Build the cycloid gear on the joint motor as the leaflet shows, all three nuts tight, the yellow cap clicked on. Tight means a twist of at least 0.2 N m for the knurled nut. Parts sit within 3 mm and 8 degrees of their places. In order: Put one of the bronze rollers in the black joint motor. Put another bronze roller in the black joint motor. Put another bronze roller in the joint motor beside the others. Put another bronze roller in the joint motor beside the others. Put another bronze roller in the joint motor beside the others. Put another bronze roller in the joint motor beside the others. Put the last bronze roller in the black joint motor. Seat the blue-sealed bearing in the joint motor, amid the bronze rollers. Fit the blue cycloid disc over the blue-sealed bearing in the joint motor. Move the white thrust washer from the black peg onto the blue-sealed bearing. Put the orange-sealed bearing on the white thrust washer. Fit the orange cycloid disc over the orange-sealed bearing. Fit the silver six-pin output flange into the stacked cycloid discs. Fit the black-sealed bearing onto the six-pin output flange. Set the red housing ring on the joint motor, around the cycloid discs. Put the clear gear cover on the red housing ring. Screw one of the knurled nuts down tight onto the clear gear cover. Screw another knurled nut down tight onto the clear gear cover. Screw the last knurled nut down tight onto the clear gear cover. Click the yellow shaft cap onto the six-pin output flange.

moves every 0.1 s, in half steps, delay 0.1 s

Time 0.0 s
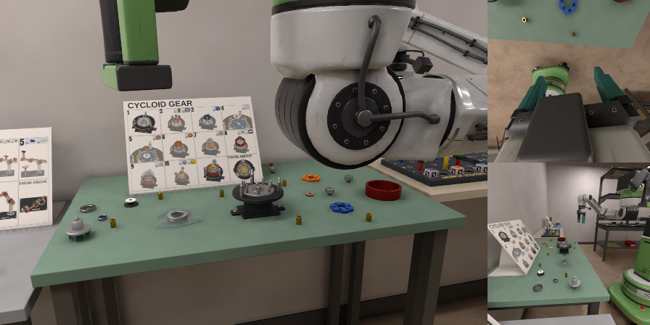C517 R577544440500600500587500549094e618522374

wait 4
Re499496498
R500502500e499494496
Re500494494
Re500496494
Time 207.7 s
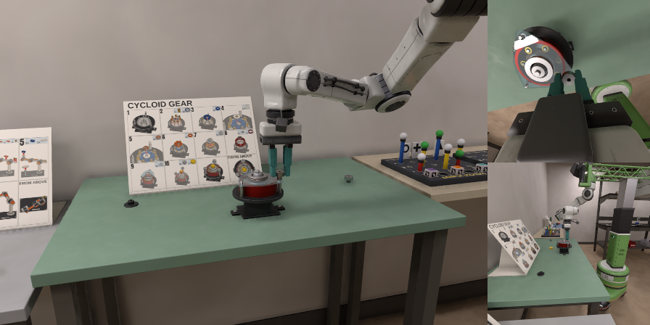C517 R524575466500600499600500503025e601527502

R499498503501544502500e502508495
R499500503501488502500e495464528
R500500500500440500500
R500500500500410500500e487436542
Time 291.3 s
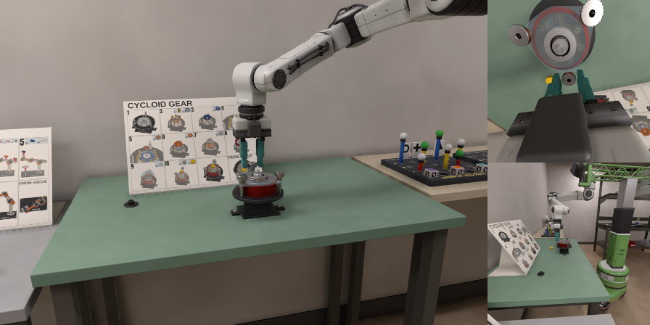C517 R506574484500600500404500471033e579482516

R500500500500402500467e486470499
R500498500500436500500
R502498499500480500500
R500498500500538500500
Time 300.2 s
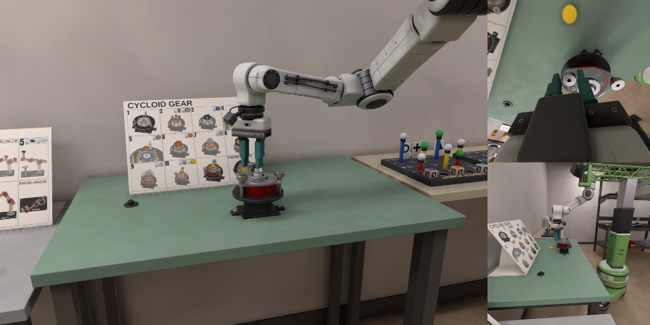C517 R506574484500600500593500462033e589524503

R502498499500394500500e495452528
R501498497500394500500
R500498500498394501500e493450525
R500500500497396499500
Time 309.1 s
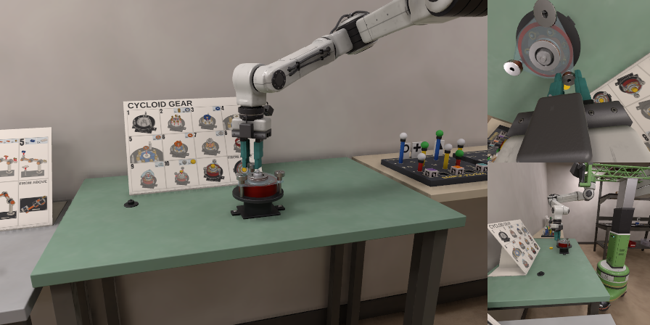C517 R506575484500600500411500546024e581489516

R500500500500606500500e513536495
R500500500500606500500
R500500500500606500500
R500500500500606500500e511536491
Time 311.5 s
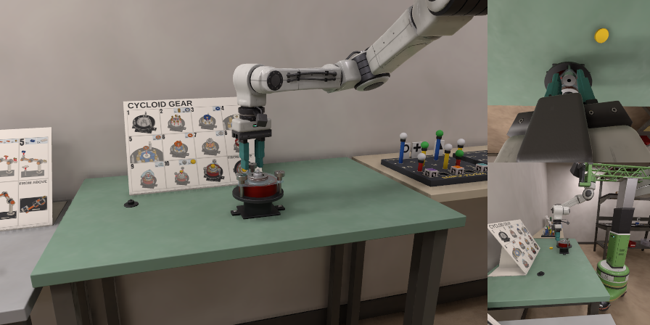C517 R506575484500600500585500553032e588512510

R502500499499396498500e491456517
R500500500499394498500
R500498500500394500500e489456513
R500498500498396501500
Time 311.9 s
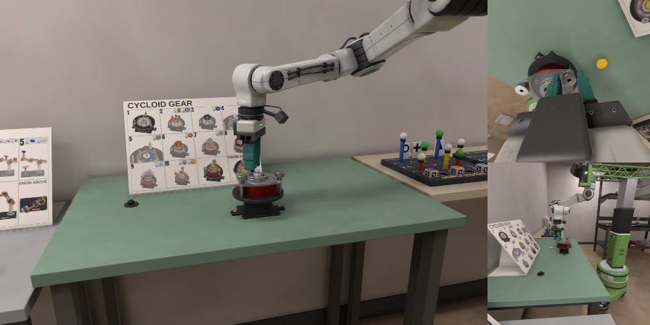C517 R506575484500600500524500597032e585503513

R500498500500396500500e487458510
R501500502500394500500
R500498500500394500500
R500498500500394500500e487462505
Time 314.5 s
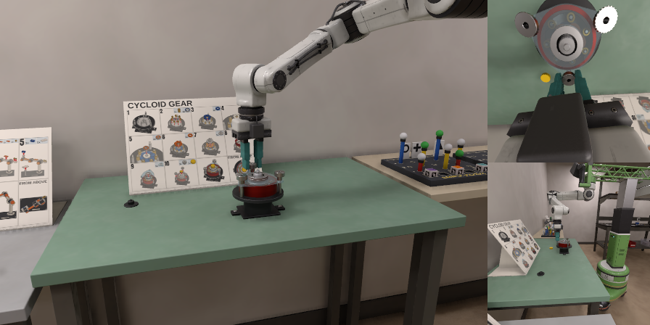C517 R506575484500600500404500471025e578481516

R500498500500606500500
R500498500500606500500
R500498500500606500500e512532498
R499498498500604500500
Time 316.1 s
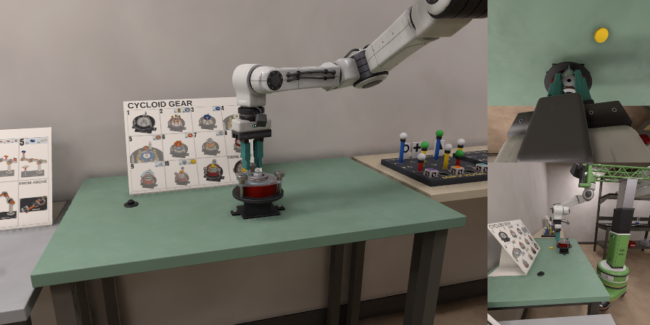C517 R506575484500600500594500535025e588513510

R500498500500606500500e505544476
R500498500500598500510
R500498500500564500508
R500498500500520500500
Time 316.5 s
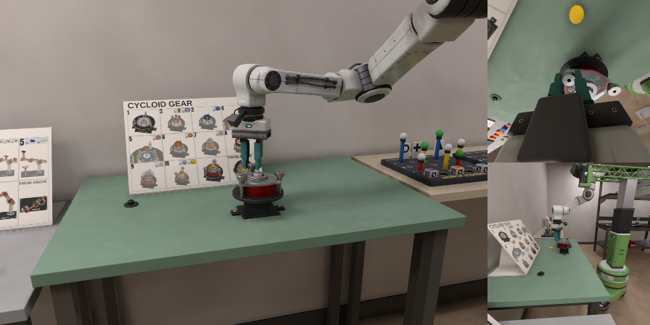C517 R506575484500600500592500462025e589522505

R500498500500462500500e498478513
R500498500500418500500
R500500500500398500500e494452526
R501500497500394500500
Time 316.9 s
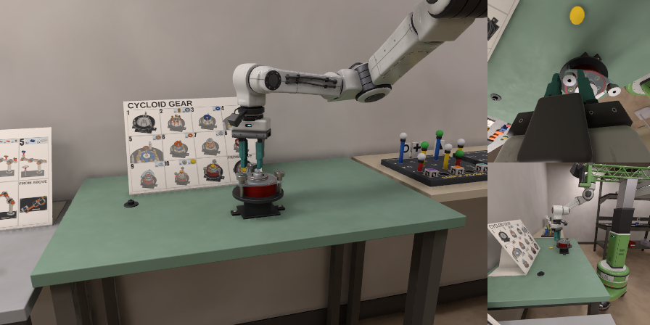C517 R506575484500600500598500479033e589520507

R502498499500394500500e492452523
R502500499500396500500
R500500500499396498500
R500498500499394498500e488456516
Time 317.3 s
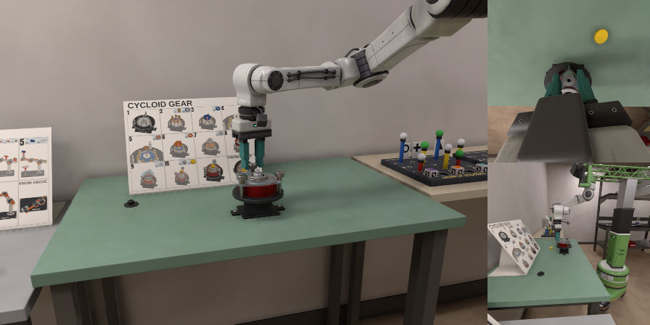C517 R506575484500600501585500553033e588510511

R500498500498394501500
R500498500498396501500e489456513
R500500500500396500500
R500500500500394500500
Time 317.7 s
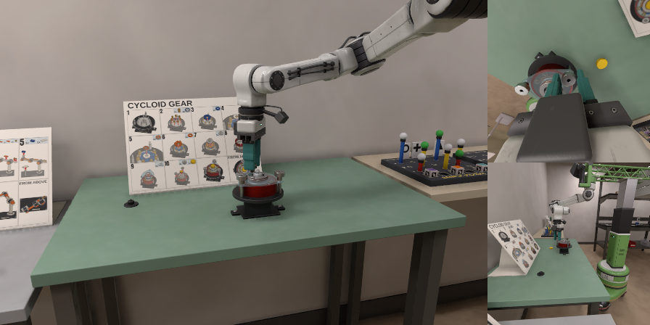C517 R506575484500600500525500597033e585501514

R502500499500394500500e486460508
R500498500500394500500
R500498500500394500500
R500498500500396500500e486464503
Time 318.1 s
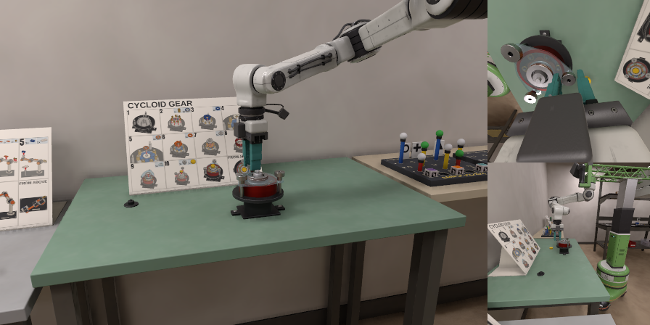C517 R506575484500600500450500587033e583493516

R500498500500396500500
R500498500500394500500
R502500499499394498500e484468500
R501500497499396498500
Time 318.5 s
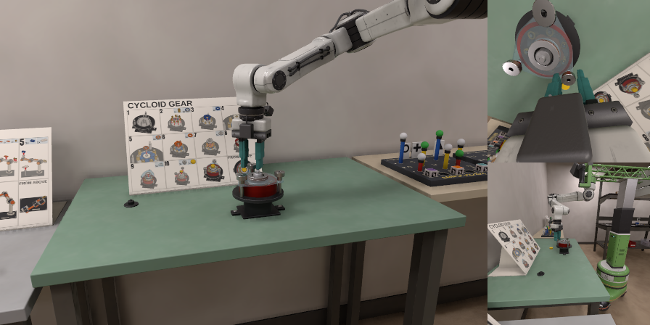C517 R506575484500600500404500528033e580486517

R500498500500396500500e486468499
R500500500498394501500
R500498500500394500500e486466499
R500500500500402500467
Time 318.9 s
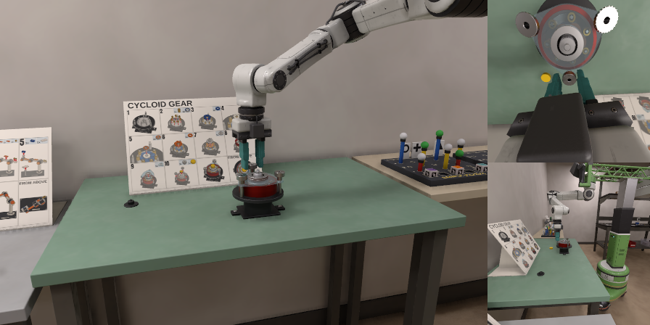C517 R506575484500600500412500453033e577480516

R500498500500436500500
R500496500500482500500
R500500500500540500500e504508500
R500500500500588500500
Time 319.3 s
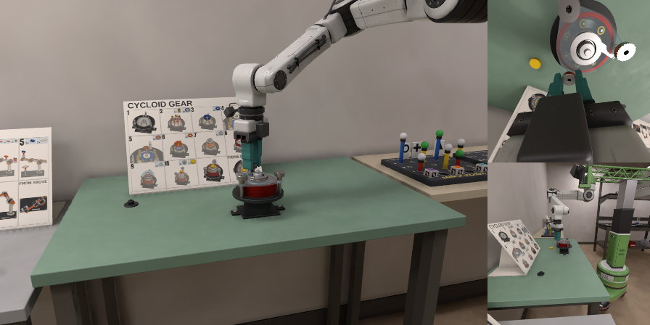C517 R506575484500600500442500419026e575476516

R500500500500610500500e515528503
R500500500500616500500
R500500500500616500500e514532501
R500500500500614500500
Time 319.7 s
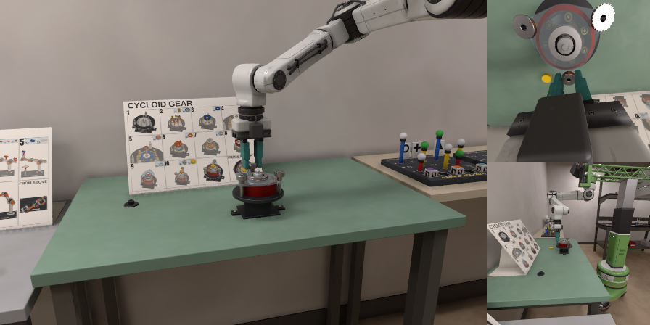C517 R506575484500600500403500477025e578482517

R500500500500614500500
R500500500500612500500e515536498
R499500498500586500500
R499500498500558500500
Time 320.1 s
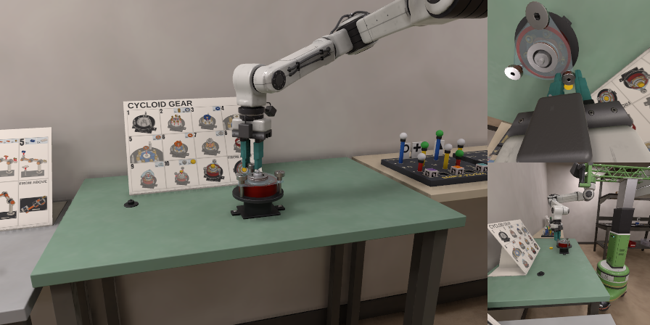C517 R506575484500600500416500555026e581489516

R500500500502542499500
R500500500502538499500
R500500500500538500500e502508499
R500500500500540500500
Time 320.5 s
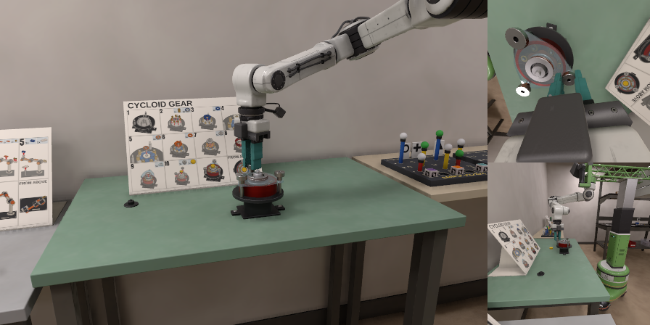C517 R506575484500600500440500580025e582493516

R500500500500540500500
R500500500500538500500
R500500500500538500500
R500500500501538502500
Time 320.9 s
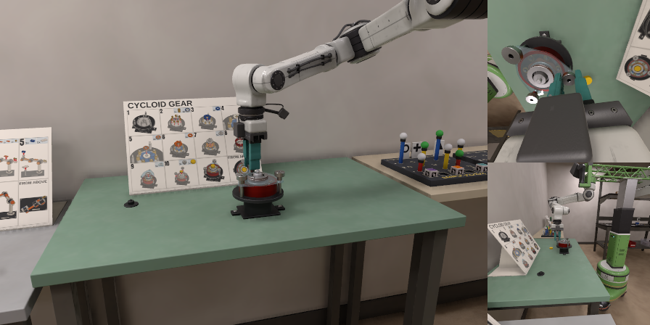C517 R506575484500600500465500594025e583495516

R500500500500538500500
R500500500500542500500e503510498
R500500500500570500500
R500500500500590500500
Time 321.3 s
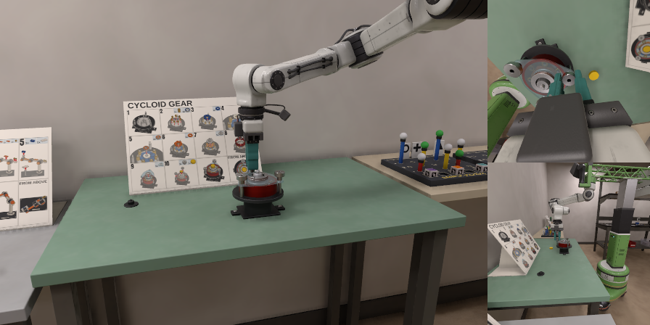C517 R506575484500600500493500600025e584498515

R500500500500566500500
R500500500500526500500
hold
R500500500500502500500
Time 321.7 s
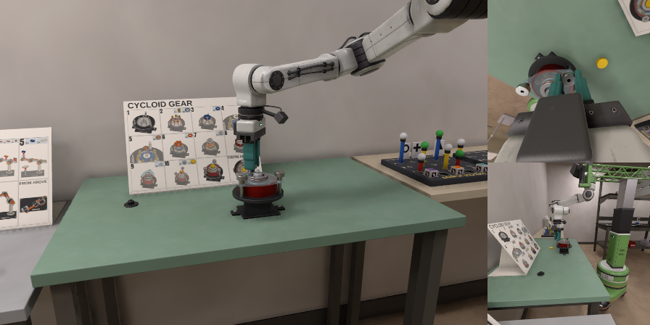C517 R506575484500600500535500594025e586503514

hold
hold
R500500500500516500500e500498500
R500500500500532500500
R500500500500540500500
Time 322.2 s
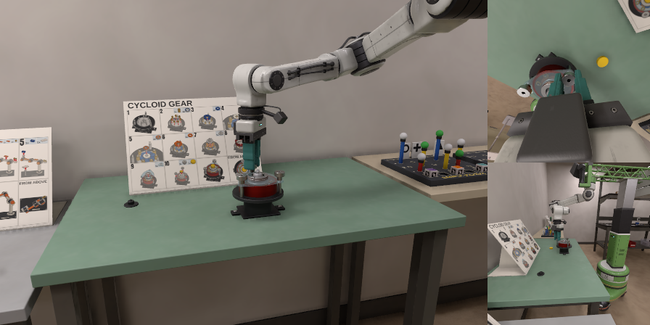C517 R506575484500600500542500591025e586503514

R500500500500488500500
hold
hold
hold
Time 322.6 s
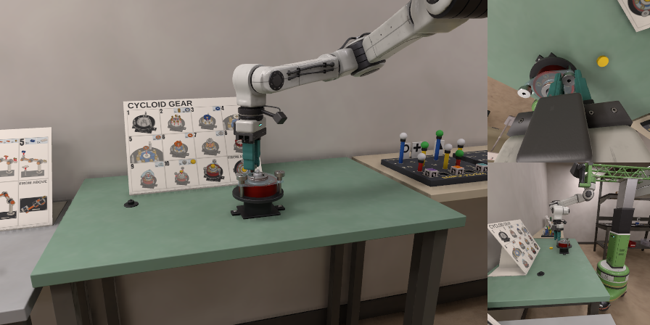C517 R506575484500600500541500591025e586504514

hold
R502498499500530500500
R502498499500562500500e506520494
R500500500500578500500
R500500500500578500500
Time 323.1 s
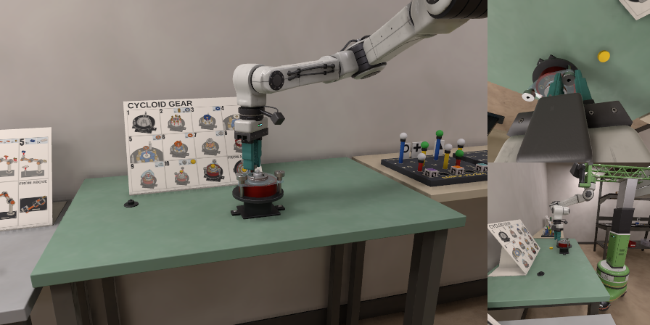C517 R506575484500600500559500581026e587506513

R500500500500576500500e507532487
R500500500500572500510
R500500500500548500507
hold
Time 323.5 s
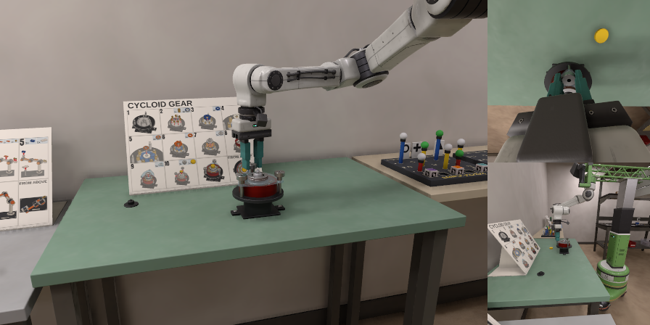C517 R506575484500600500592500539026e588512510

hold
hold
hold
hold
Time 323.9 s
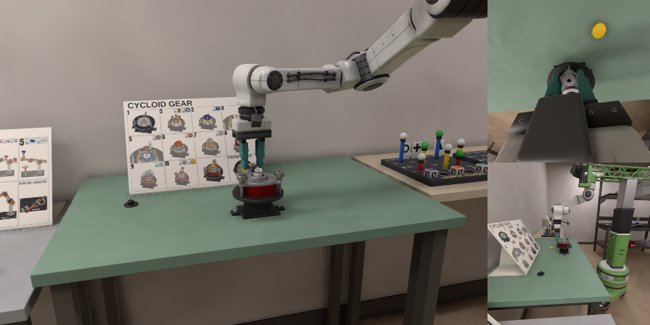C517 R506575484500600500595500531033e588513510

hold
R499476498500500500503
R499458498500496500500e495474512
R499464494500484500500
R498486488500472500500
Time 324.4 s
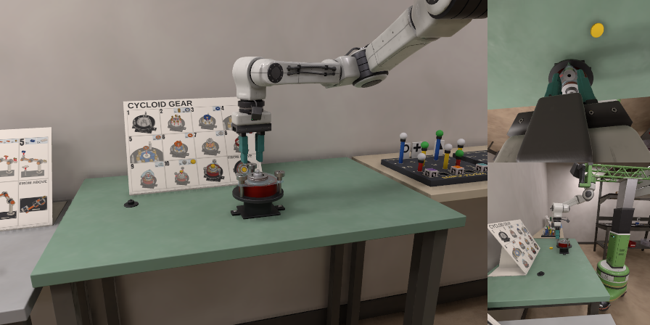C517 R506571484500600500595500532033e588511511

R496496484500466500500
R496498484500462500500
R496500484500462500500
R496500484500462500500
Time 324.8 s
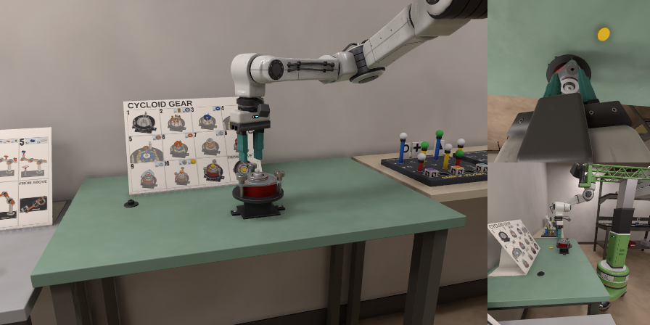C517 R505569481500600500583500556036e586508512

R495498482500462500500e486482503
R495498482500462500500
R496500484500462500500
R496500484500460500500
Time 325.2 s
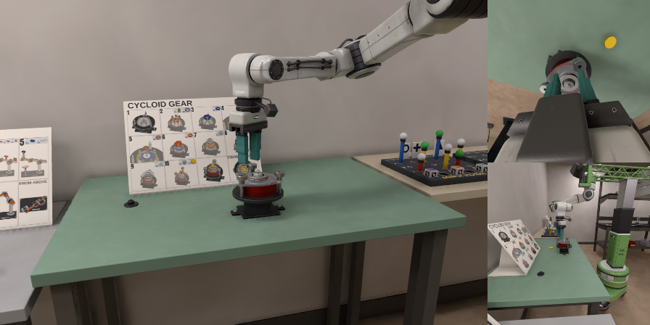C517 R504569477500600500564500577036e583505512

R496498484500460500500
R496500484500462500500
R496500484500462500500e485484502
R496500484500462500500e485482502
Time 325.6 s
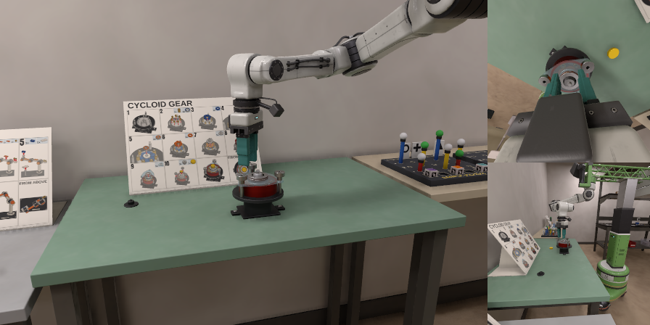C517 R503569474500600500540500592036e580503512

R497498483500462500500
R496498481500462500500
R495498482500462500500
R496500484500462500500
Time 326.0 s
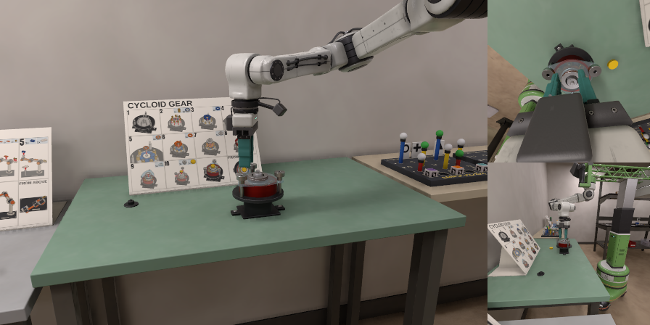C517 R502569470500600500512500599036e577500512

R496500484500462500500
R496500484500462500500
R497500483500462500500e484484500
R497500483500462500500
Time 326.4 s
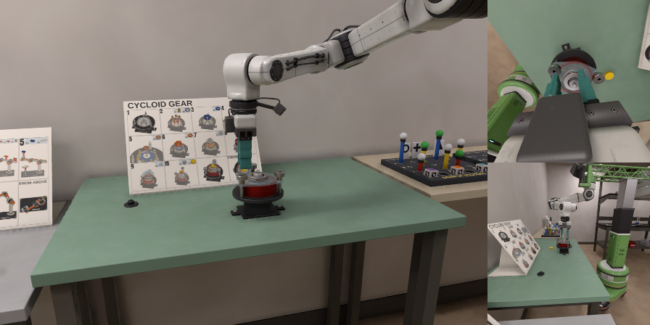C517 R501569467500600500484500599036e574498512

R496498484500460500500
R495498482500460500500
R496500484500462500500
R496500484500464500500
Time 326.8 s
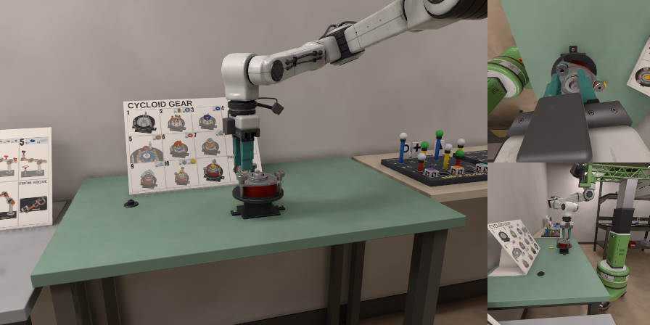C517 R501569463500600500457499590036e570496512

R497498486499466498500
R498500488499470498500e485484497
R498510492500480500500
R497520495500488500500
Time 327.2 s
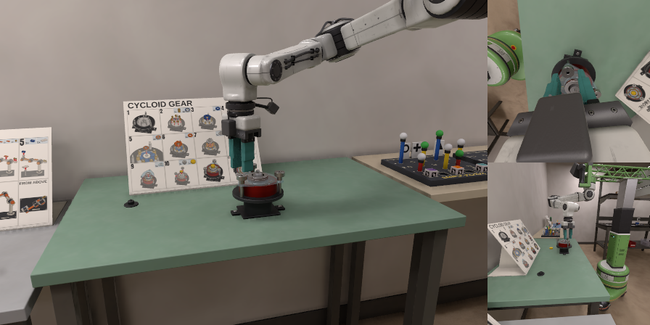C517 R500569460500600500437500578036e567493511

R498528497
R501528497
R502518499
hold
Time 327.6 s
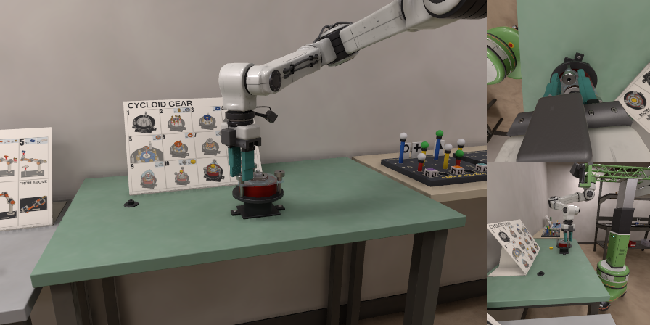C517 R500575460501600500434500575036e566496510

hold
R500500500501500502464
hold
R500498500500500500500
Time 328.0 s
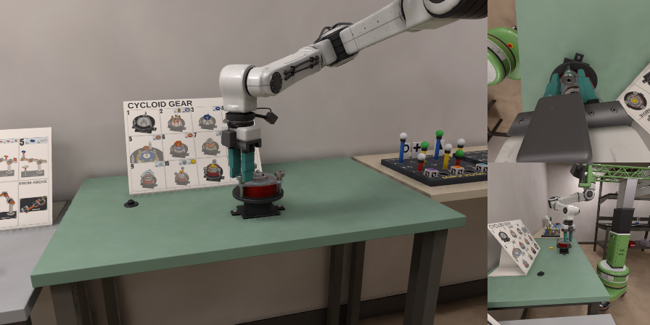C517 R500575460500600500434500575036e567497510

R500498500
hold
hold
hold
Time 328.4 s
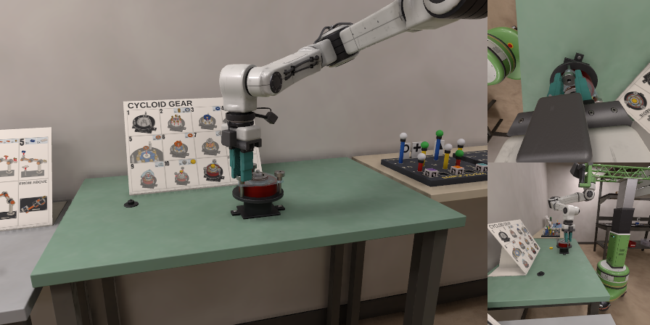C517 R500575460500600500434500575025e567497510

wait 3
R500500500500516500500
R500500500500532500500
R500500500500540500500
R500500500500540500500
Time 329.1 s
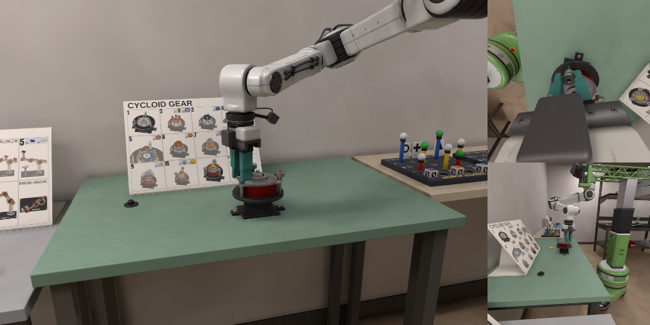C517 R500575460500600500443500582025e567498510

R500500500500540500500e506512499
R500500500500498500500
hold
hold
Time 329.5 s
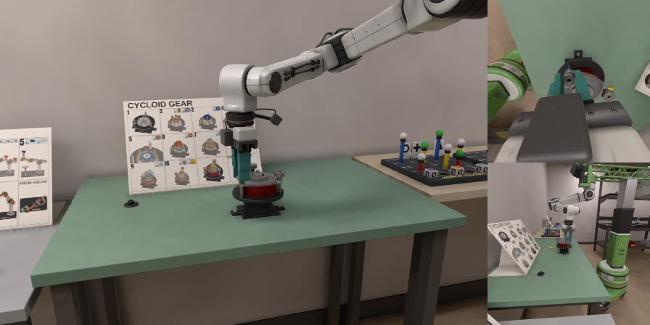C517 R500575460500600500458500591025e568500509

hold
hold
R500500500500530500500
R500500500500562500500
R500500500500578500500
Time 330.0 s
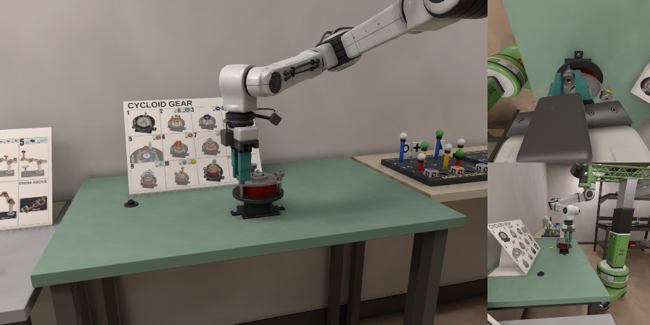C517 R500575460500600500461500592025e568500509

R500500500500578500500
R500500500500578500500e509530492
R500500500500572500510
R500498500500546500507
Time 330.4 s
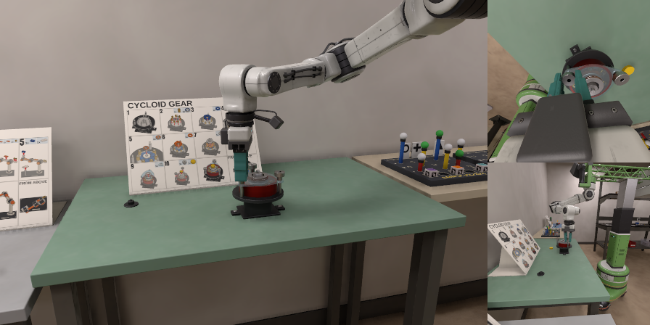C517 R500575460500600500515500599025e571508508

R502498499500518500500
hold
hold
R500500500
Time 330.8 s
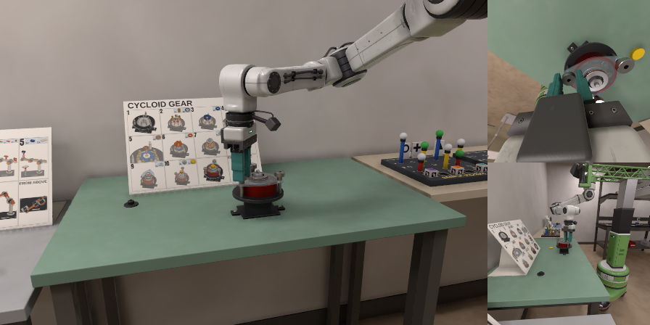C517 R500575460500600500535500594032e571510507

hold
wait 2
R499478498
R500454500500500500518
R504434511
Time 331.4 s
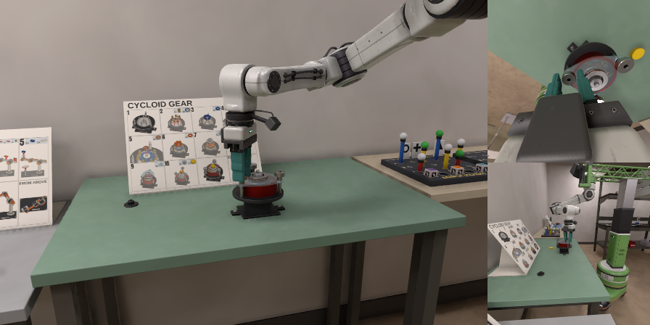C517 R500573460500600500535500594032e571510507

R510430526e512456521
R522456554e538464527
R531488579e560480526
R537510594e575492522
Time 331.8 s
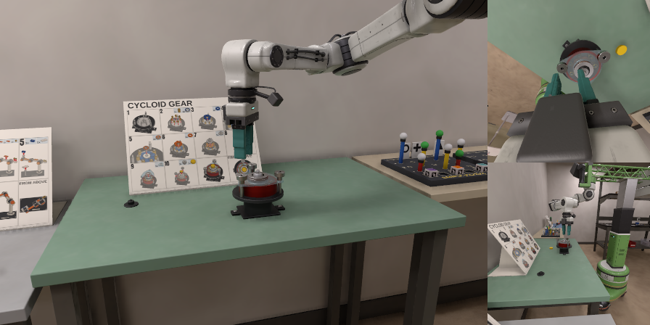C517 R502561466500600500535500594039e575502511

R535518595e572494517
R537524594e567498513
R538526591e565500509
R540532588e563502506
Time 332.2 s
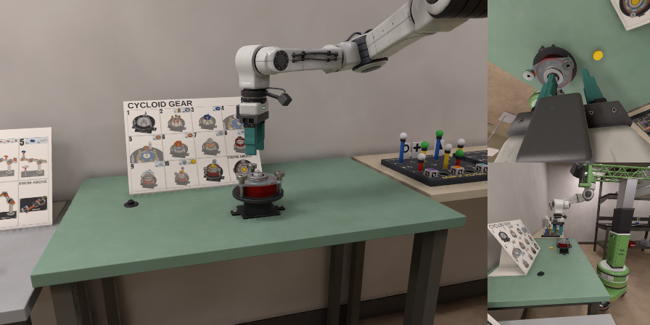C517 R509565486500600500535500594050e590501515

R541542580
R541564557
R538580531
R526584513e522540485
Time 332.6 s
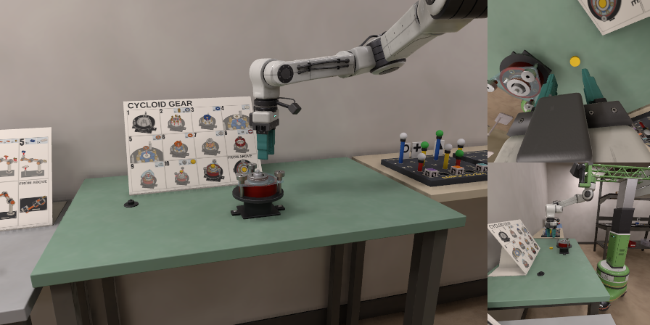C517 R518574502500600500535500594050e602504515

R514578504e508534486
R506562499
R502542499
R500520500
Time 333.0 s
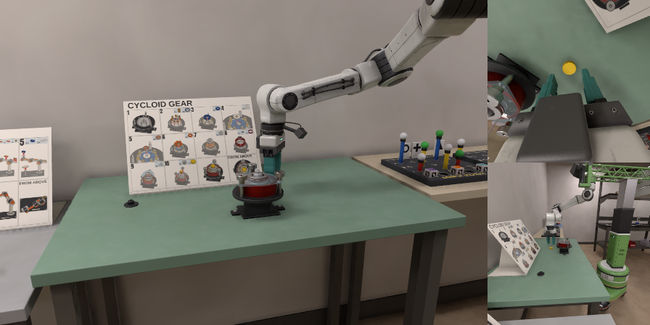C517 R522590504500600500535500594050e605511512

hold
hold
hold
R503516501
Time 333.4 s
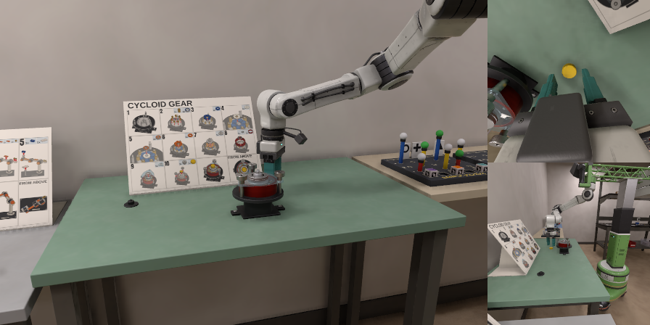C517 R522593504500600500535500594050e604513511

R503534501
R502538499
R500528500501500502500
R502516499
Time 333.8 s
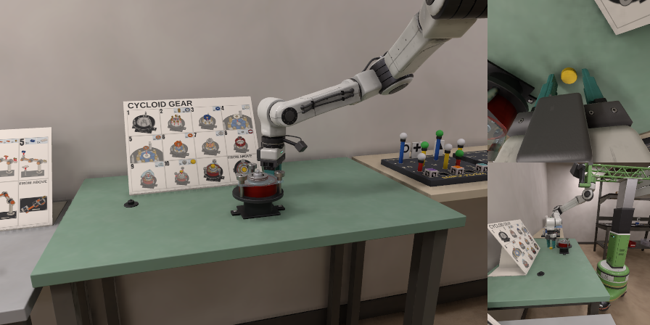C517 R522599504500600500535500594050e604516510

R502506499
hold
R500498500500500500460
R500498500500500500460
R500500500500500500460
